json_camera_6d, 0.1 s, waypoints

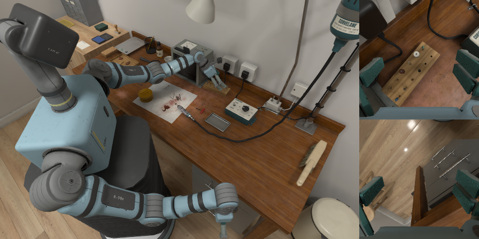R 149 372 763, 5 64 77, -6 -77 64, 120. L 240 -225 1165, 66 44 61, 8 76 -64, 120. Camera 846, -5 -64 -77
{"right": {"position": [0.149, 0.372, 0.763], "rotation": [-0.997, 0.076, 0.002, -0.058, -0.767, 0.639], "gripper": 0.120}, "left": {"position": [0.240, -0.225, 1.165], "rotation": [0.749, -0.470, -0.467, 0.081, 0.764, -0.640], "gripper": 0.120}}

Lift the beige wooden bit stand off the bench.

{"right": {"position": [0.149, 0.372, 0.764], "rotation": [-0.997, 0.077, 0.002, -0.058, -0.767, 0.639], "gripper": 0.120}, "left": {"position": [0.240, -0.218, 1.173], "rotation": [0.748, -0.470, -0.468, 0.081, 0.765, -0.639], "gripper": 0.120}}
